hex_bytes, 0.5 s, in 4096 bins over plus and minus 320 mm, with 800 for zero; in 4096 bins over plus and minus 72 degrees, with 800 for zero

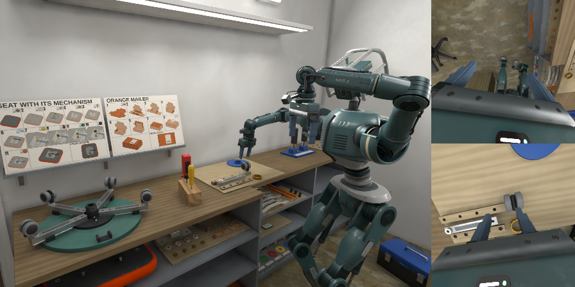R 185 488 1581, -13 98 16, 79 0 62, 53. L 304 206 904, 0 100 0, -27 0 96, 110. Base. Camera 1408, 0 25 97, 100 -1 0

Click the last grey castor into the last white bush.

8088A386D7FD7ED7FE855800800800800800800000800800800
